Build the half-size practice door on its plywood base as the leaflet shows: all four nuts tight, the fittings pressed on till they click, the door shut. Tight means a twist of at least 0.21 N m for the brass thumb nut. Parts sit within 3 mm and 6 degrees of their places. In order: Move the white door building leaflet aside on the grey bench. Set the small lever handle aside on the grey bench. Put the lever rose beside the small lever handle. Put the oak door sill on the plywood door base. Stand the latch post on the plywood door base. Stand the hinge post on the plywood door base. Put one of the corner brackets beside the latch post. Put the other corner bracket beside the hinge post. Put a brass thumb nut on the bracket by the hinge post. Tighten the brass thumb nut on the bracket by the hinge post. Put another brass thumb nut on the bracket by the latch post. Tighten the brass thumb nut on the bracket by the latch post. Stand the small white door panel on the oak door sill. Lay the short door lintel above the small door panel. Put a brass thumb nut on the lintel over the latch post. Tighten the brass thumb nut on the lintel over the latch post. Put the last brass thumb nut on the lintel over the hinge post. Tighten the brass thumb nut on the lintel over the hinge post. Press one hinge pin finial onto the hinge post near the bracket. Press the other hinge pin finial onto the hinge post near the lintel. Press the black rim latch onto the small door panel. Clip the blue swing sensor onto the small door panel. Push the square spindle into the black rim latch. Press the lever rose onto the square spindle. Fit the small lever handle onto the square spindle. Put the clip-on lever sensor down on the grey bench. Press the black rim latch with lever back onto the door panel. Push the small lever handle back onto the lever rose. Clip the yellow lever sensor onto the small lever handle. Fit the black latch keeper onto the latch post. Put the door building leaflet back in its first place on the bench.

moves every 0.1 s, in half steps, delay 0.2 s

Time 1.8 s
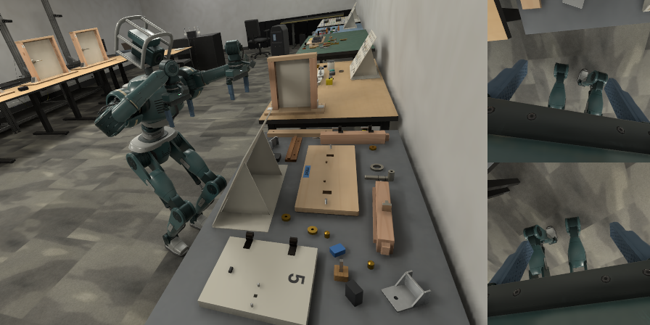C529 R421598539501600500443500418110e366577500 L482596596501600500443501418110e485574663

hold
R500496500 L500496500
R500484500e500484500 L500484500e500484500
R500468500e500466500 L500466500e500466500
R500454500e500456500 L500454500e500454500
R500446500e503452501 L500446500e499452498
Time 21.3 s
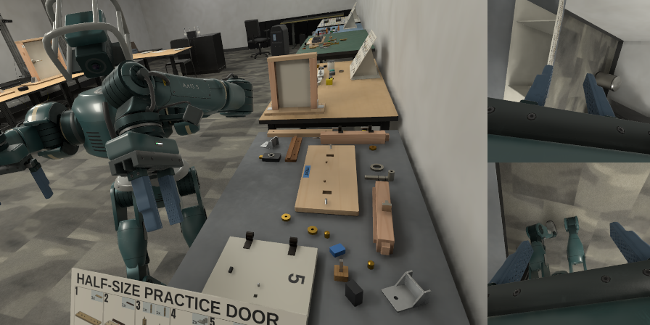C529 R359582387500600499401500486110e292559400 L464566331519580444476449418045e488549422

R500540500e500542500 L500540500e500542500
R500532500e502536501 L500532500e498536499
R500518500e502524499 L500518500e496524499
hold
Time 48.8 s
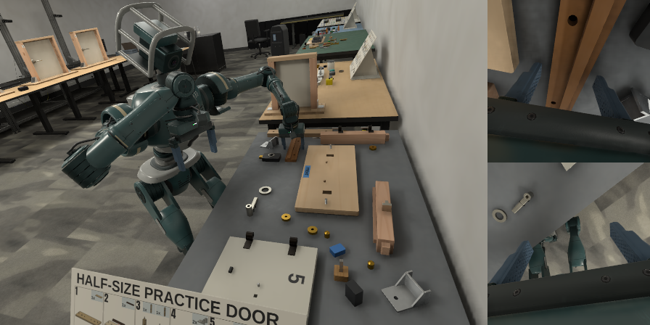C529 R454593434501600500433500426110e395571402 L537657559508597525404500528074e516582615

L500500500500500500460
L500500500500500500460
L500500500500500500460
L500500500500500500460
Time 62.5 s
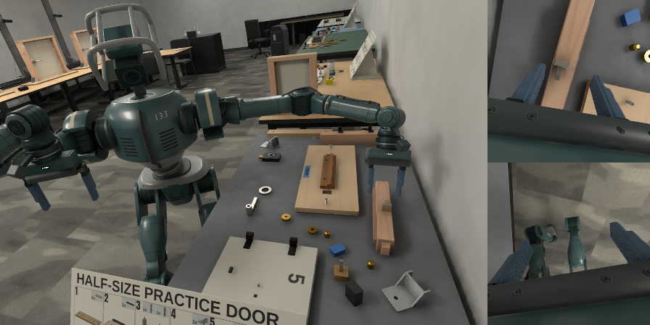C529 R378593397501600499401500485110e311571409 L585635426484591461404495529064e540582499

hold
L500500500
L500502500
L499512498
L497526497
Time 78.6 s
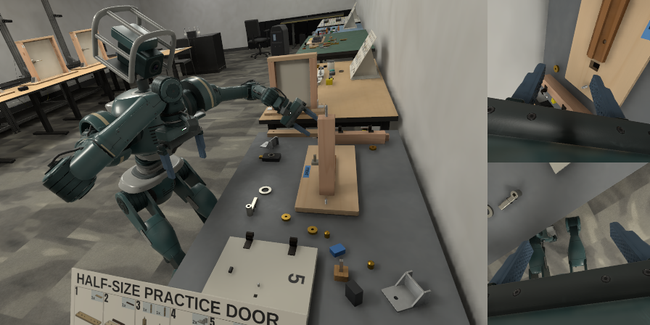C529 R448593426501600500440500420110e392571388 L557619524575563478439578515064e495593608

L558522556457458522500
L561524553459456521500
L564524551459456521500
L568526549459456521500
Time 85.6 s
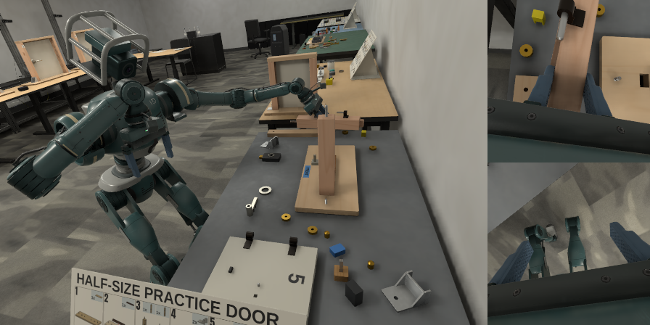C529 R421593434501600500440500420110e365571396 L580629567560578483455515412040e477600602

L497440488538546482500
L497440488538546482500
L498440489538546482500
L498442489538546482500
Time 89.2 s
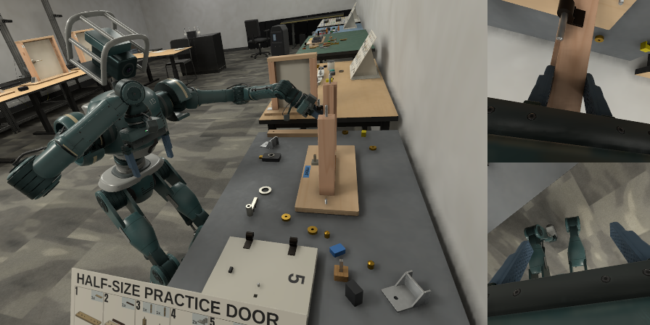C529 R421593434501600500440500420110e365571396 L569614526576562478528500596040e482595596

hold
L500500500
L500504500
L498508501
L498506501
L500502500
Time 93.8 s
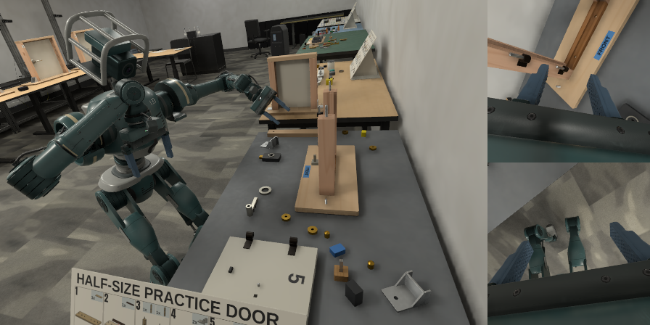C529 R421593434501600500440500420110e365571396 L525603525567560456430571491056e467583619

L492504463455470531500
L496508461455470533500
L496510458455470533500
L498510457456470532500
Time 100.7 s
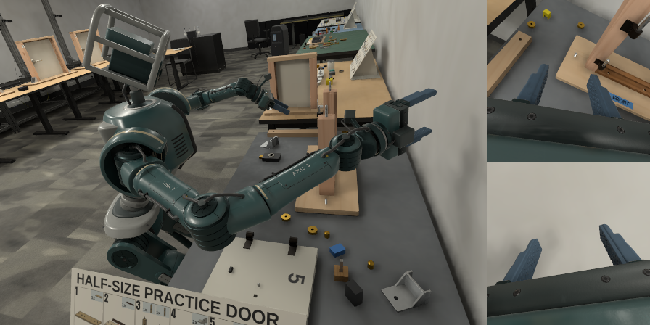C529 R594565399594487532492402484083e473585354 L533607552582558497497500400056e432595599

R509596424537526547500e495476495 Le500500500
R498602429538524549500
R489600433538524549500
R480604440538528549500
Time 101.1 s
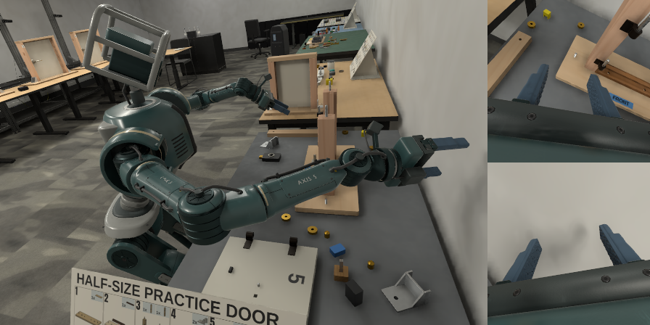C529 R597586382598515514520412456083e472579353 L533607552582558497497500400056e432595599

R473606445538530549500
R462608451540530550500
R453606457542530550500
R441604466544528552500
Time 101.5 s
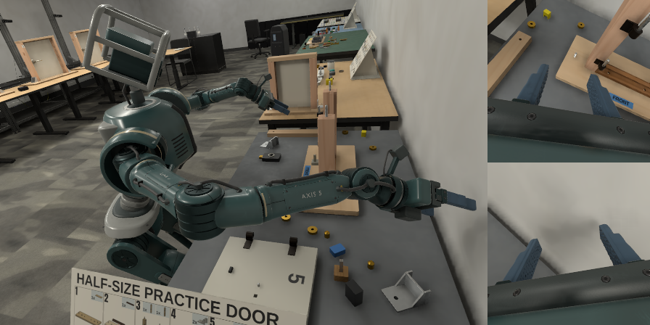C529 R593608369588547504535440428083e471576352 L533607552582558497497500400056e432595599

R436596471543526554500e498510498 Le500500500
R437586477536526549500
R444572486529524542500
R455554488521520532500
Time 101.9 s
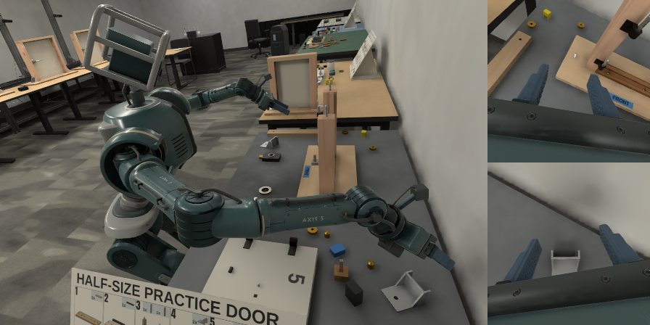C529 R580630362565575508534480408083e470579351 L533607552582558497497500400056e432595599

R471534491512514522500
R486518498506506513500
R496506499
R500500500500500500500
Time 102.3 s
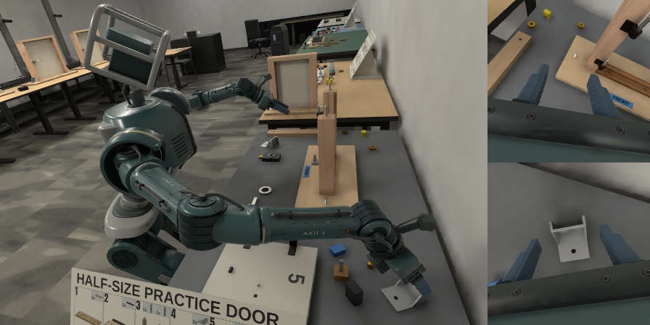C529 R572641360549586512524500403083e470582352 L533607552582558497497500400056e432595599

hold
R502502500
R506518501500502500500
R511536504500504500500
R515548505
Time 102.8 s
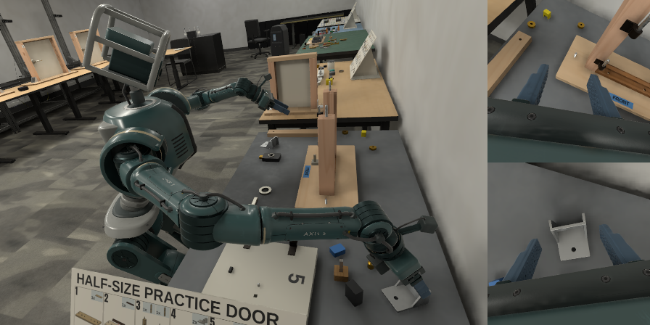C529 R572641360548587512523500403083e471582352 L533607552582558497497500400056e432595599

R515552505498502498500
R513548504
R510538502
R504520501
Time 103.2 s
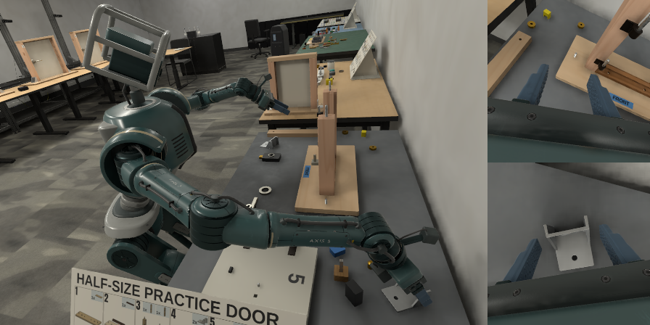C529 R575650361549587511521500402083e474586356 L533607552582558497497500400056e432595599

R502506500
hold
R500500500500500500460
R500500500500500500460
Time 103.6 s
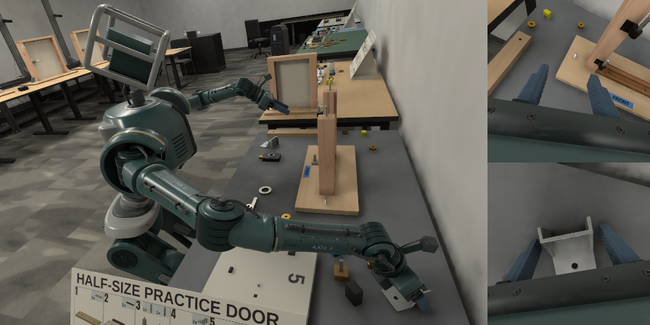C529 R576656361549586510521499402083e476589358 L533607552582558497497500400056e432595599

R500500500500500500460
R500500500500500500460
R500500500500500500460
R500500500500500500490
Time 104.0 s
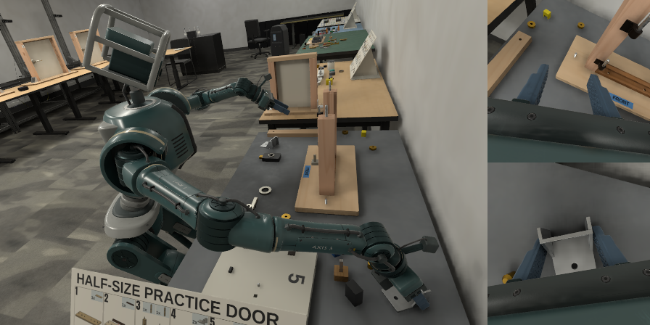C529 R576656361549586510521499402060e476589358 L533607552582558497497500400056e432595599

R500500500500500500490
R500500500500500500490
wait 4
R500484500
R500466500e499476494
R500446500
R500438500
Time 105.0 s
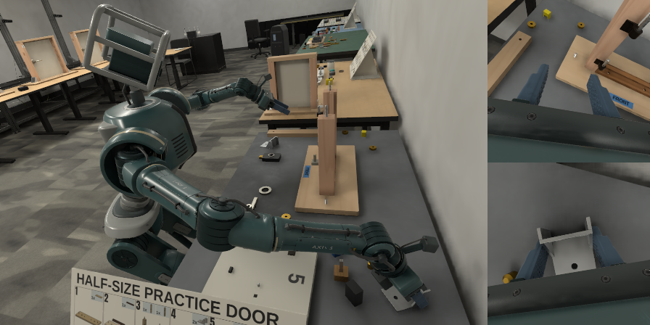C529 R576655361549586510521499402059e476589358 L533607552582558497497500400056e432595599

R500448500
R500462500
R500480500
hold
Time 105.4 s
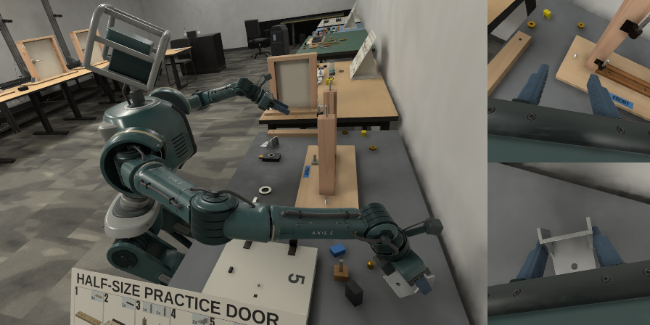C529 R576643361549586510521499402059e475583356 L533607552582558497497500400056e432595599

hold
R499490516500496502500
R496480536500488502500
R494466558500480502500
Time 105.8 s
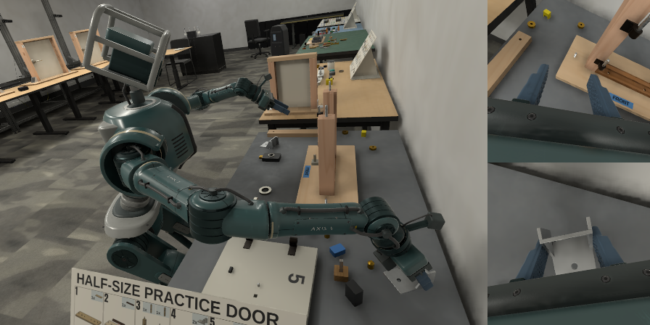C529 R576641361549586510521499402059e474582355 L533607552582558497497500400056e432595599

R491456574502476502500
R487450589501470504500e505476507
R485448599502466502500e507470509
R480452606502464502500
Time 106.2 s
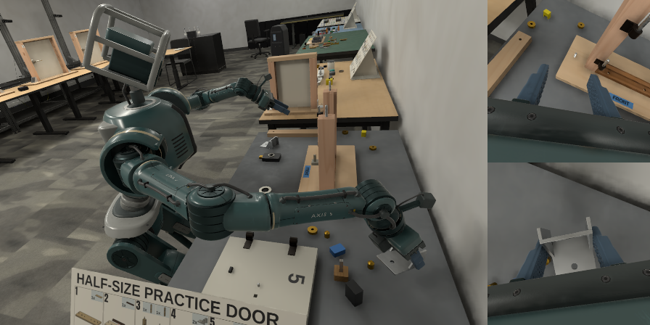C529 R575634372546587516533500406059e475579356 L533607552582558498497500400056e432595599

R473462607502462502500
R469476610500460502500
R463486611500458502500
R457500608502458500500e514500515
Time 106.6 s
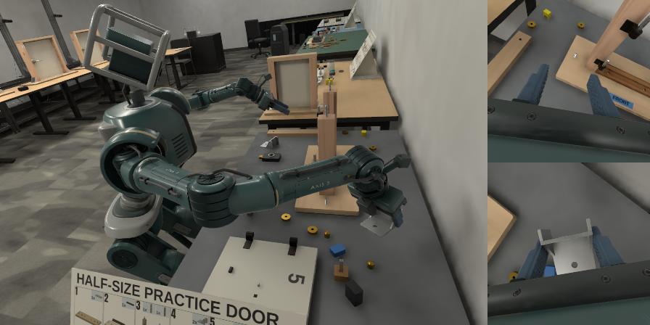C529 R570624394539588528557501418059e477575358 L533607552582558498497500400056e432595599

R453514606504456501500e512506514
R449528599502458498500e514508515
R445540594500460498500
R446548588500462498500
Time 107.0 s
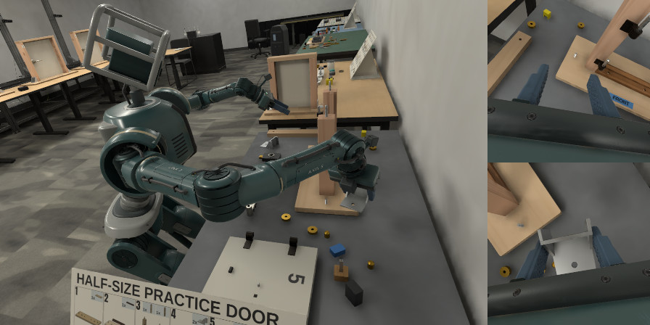C529 R561624418528588539580501440059e480575361 L533607552582558497497500400056e432595599

R451552583502464498500
R467550573502474498500
R485542562502484500500
R498530548
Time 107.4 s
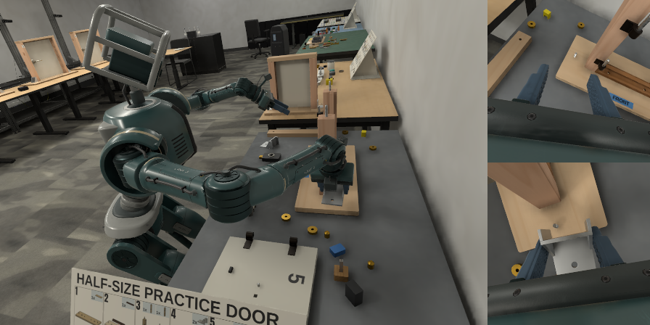C529 R550634437517587546594500465059e483579365 L533607552582558498497500400056e432596599

R504520533
R504510515
R501504504500500498500
hold
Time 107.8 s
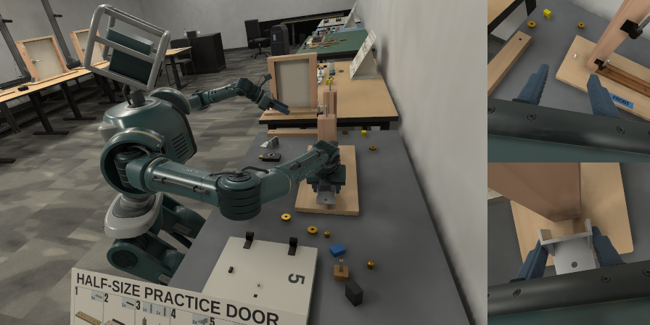C529 R549641448513587548596500472059e487584371 L533607552582558498497500400056e432596599

hold
R504500513494500501500e513486520
R507500528489502502500
R507504528491502503500
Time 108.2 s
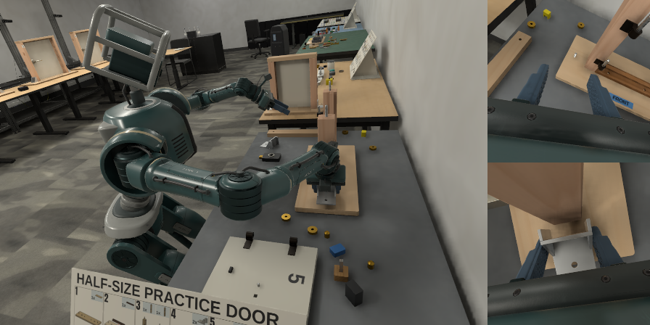C529 R549642449514587548596499472059e487584371 L533607552582558497497500400056e432596599

R504508521
R505506521
hold
hold
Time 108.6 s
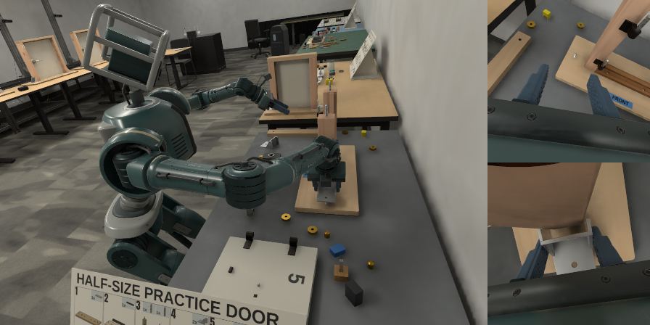C529 R550643451512590542596500472059e490582377 L533606551582557497497500400056e432595599

R504504523
R503506529
R504508533
R504510535
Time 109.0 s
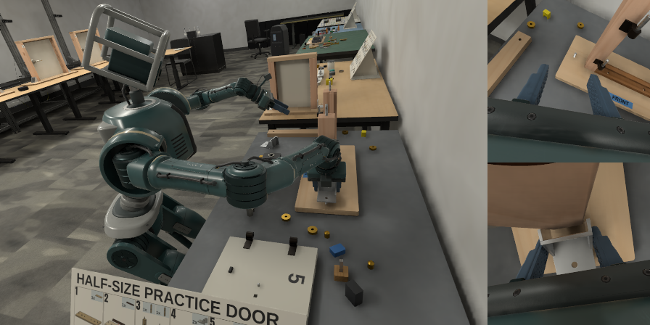C529 R550643451512590541596500473059e490582378 L532606551582557498497500400056e432595599

R504512537
R504514537
R502516537
R502518537
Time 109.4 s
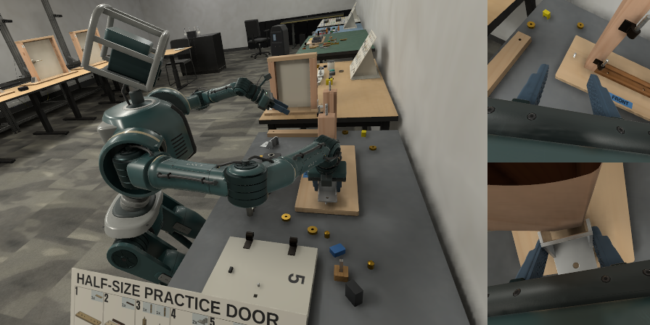C529 R550643452511591540596500473059e491582379 L532606551582557498497500400056e432595599

hold
hold
hold
hold
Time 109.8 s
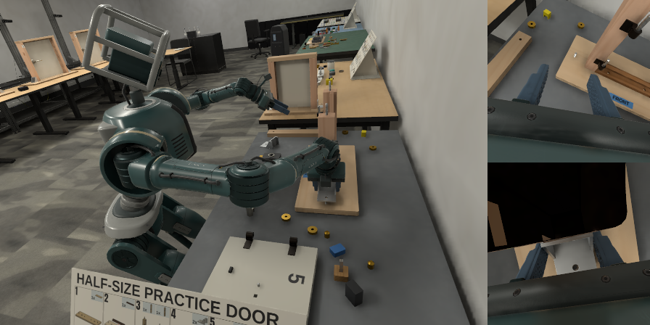C529 R551645455513590542596500471059e491583380 L532607552582558498497500400056e432595599

R500514514
R500524514
R500532514
R500536514
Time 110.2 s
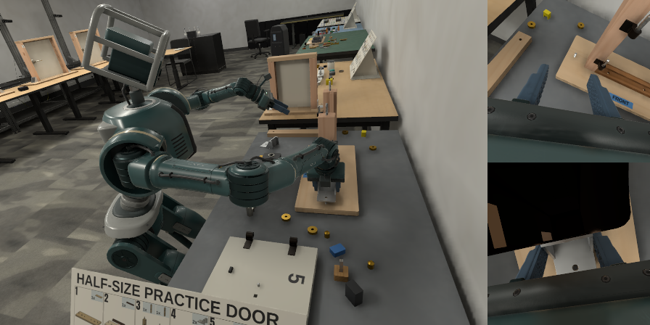C529 R551645455514590542596499471059e491583380 L532606552582557498497500400056e432595599

R500514514
hold
hold
R498508510
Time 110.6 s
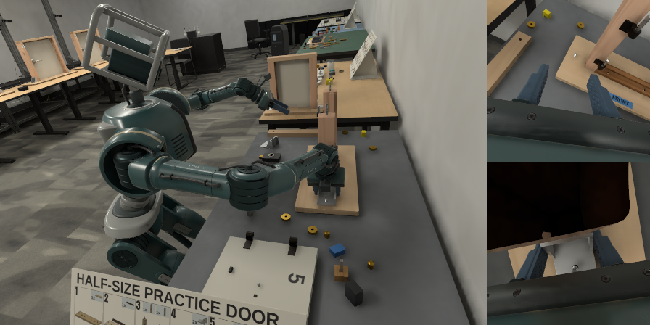C529 R551649455514589542596499471059e491586380 L532606551582557498497500400056e432595599

R499506506
R500504502
R500504498
R500502498
hold
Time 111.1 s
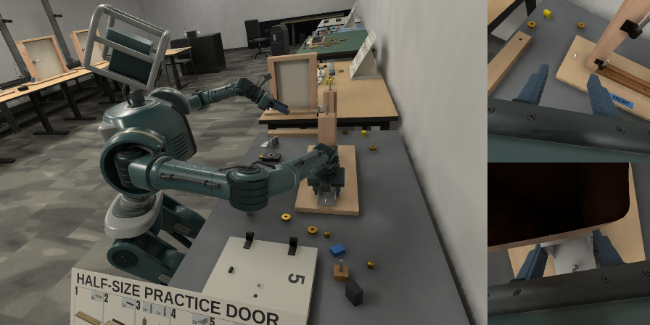C529 R551649455514589543596499471059e491586380 L533607552582558498497500400056e432595599

hold
R500504498500498500516
hold
hold
hold
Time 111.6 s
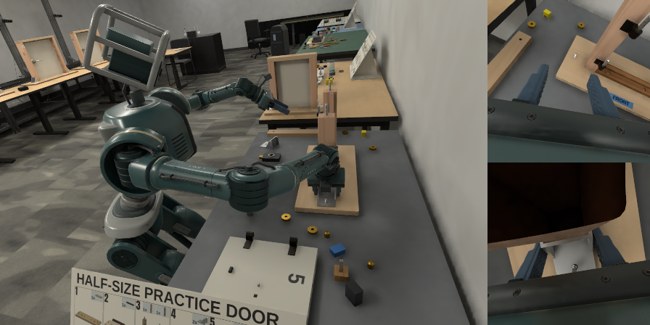C529 R551650455513589543596499472066e491586379 L533607552582558497497500400056e432595599

hold
hold
R499486494 L490506512502506502514
R496468485 L479514527503512507527
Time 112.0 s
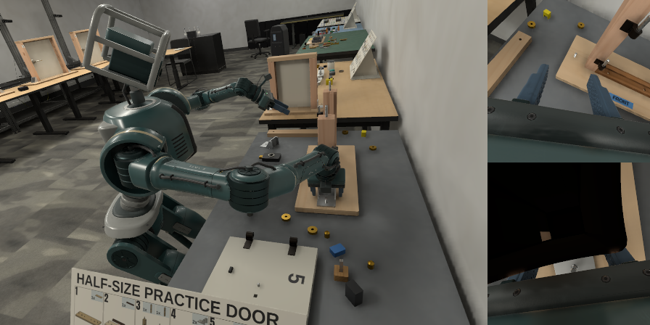C529 R551650455513589543596500472075e491586379 L533607552582558497497500400056e432595599

R492448476e492468476 L464524543504520511500
R491434470500504500500e487460467 L456536553506526515500
R494416466499516496500 L449552560505532517500
R498406467499528492500 L447566562505538517500
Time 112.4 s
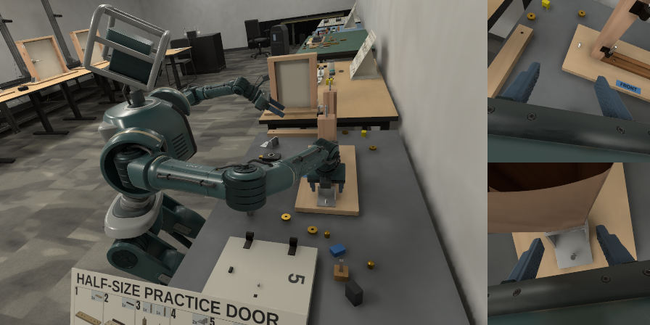C529 R550642451513589543596499472075e490583376 L527611558577563490486502401082e423589601

R501400470502536490500e472444463 L451578559506538515500
R503398470504542489500e469440466 L457586551504538513500
R501400468504546487500 L462584542504536511500
R499404459507546485500 L468572535503532509500
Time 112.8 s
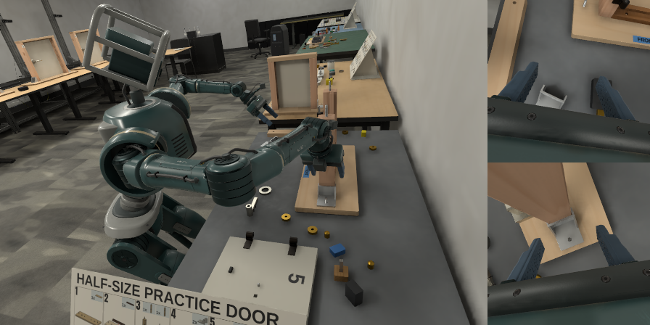C529 R549621444528587539587494451075e484572368 L516626571564572474460502408083e409575602

R494418440511548482500 L476554524501524508500
R491436421514550480500 L483536515501516506500
R486460406515548482500 L491518507
R483484398515542482500
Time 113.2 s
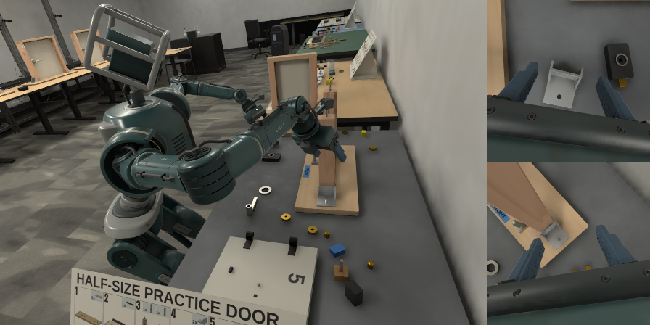C529 R548602433552580531563489423075e475563359 L510639578553576462442500419083e409576602

R483504398516540480500e419528437
R484518404518538481500
R485528420517532483500 L500500500
R488536437515526484500
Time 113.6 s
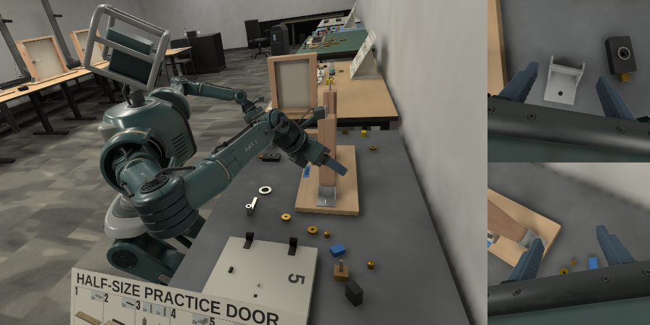C529 R544599412571568520534492406075e459567345 L509641579551577461440500420083e410576602

R493532458510520488500
R495524473507512493500
R496514487503506496500
hold
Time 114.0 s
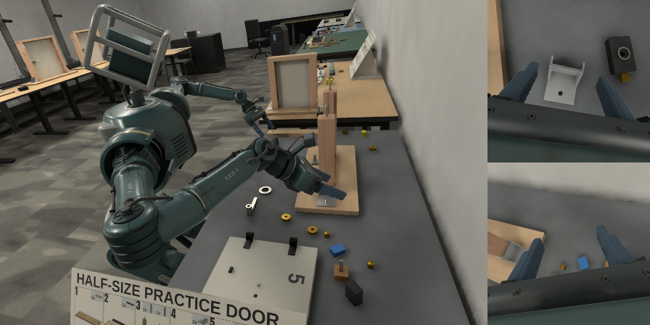C529 R542606400580558513517499401075e447574338 L509641579551577461440500420083e410576602

hold
R502500500
L500502500
L502512498
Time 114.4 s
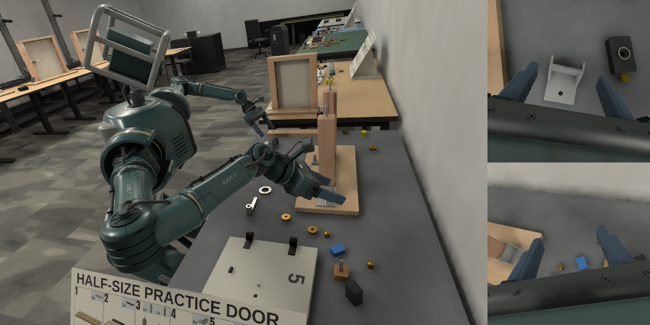C529 R542607398581557512515500401075e445575337 L509641579551577461440500420083e410576602

L507526497500502500500
L509538495
L511546494500502500500
L512546492
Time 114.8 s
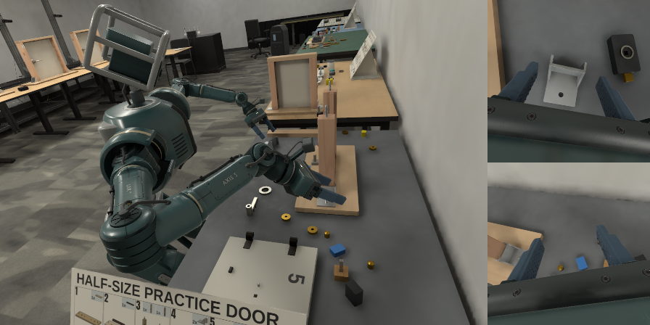C529 R542607398581557512515500401075e446575337 L510644578551577461439500420083e411578602

L512544492
L509534493
L507524495
L505514497
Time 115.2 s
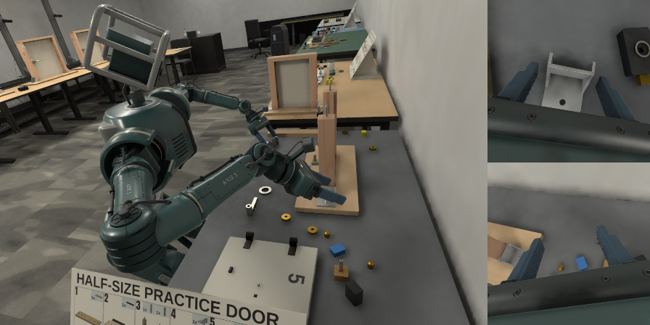C529 R542607398581557512515500401075e446575337 L513654576551577460439500421083e415584602

hold
hold
L500500500500500500460
L500500500500500500460
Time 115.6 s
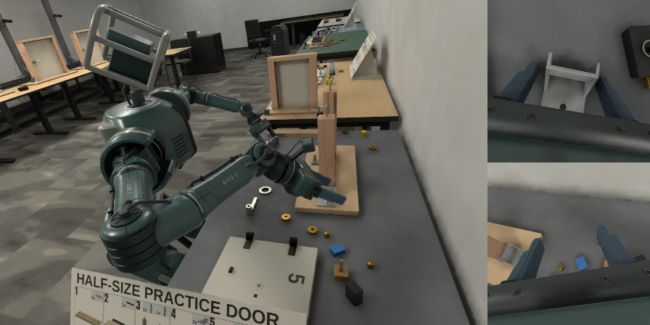C529 R542607398581557512515500401075e446575337 L514657576551577461439500421083e416587602

L500500500500500500460
L500498500500500500460
L500498500500500500460
L500498500500500500490
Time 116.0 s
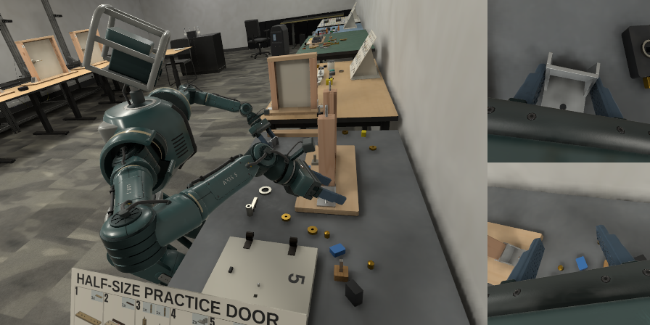C529 R542607398581557512515500401075e446575337 L514657576551577461439500421059e416587602

L500500500500500500490
L500500500500500500490
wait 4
L500484500
L500464500
L500446502
L500440500
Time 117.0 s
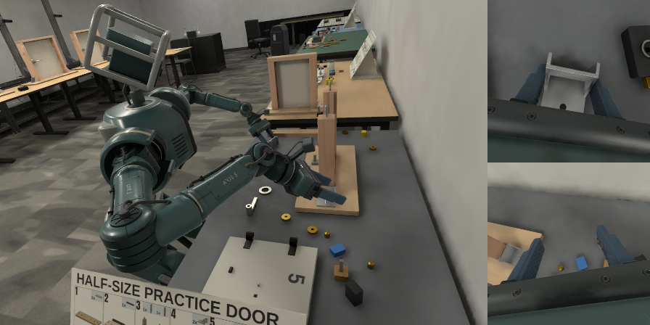C529 R542607398581557512515500401075e446575337 L514656576551577461439500421059e416587602

L500448500
L500462498
L500480500
L500492500
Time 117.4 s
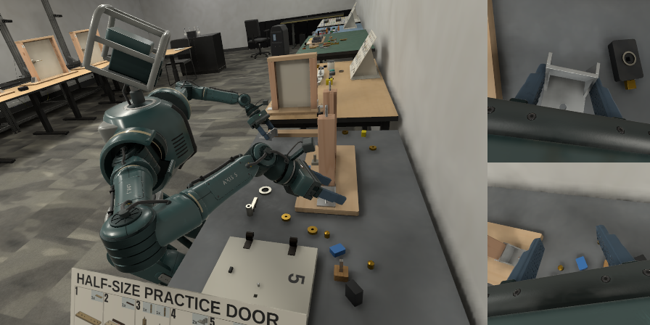C529 R542607398581557512515500401075e446575337 L513644576551577461439500421059e414582603

hold
hold
hold
B501504496
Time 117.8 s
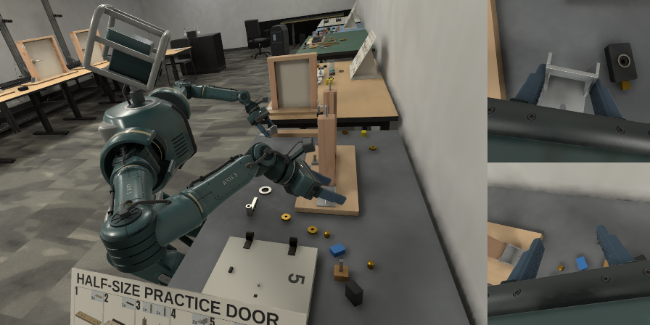C529 R542607398581557512515500401075e446575337 L513641576551577461439500421059e413581603

B504509489
B508515482
B511520476
B513525470
B516529465
